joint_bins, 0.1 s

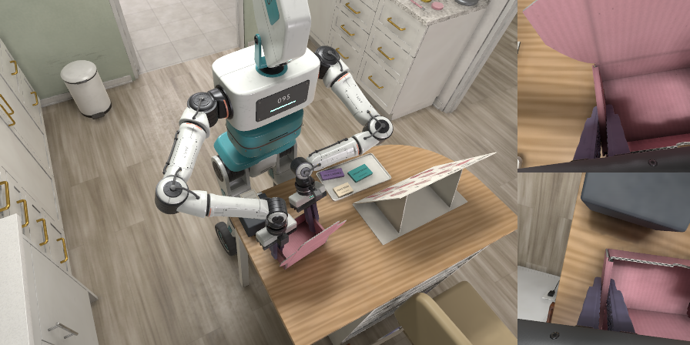R joints 85 46 -104 108 -104 72 -118, 453 -200 34, 10 0 -99, -5 100 0, 10. L joints 71 9 -100 105 41 -89 104, 433 -21 19, 47 1 -89, 5 -100 1, 9. Torso joints 394. Base. Camera 834 -520 1183, -50 31 -81, 52 85 1

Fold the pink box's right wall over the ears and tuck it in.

127 128 127 127 127 127 128 16 128 128 128 128 128 128 128 13 128 128 128 128
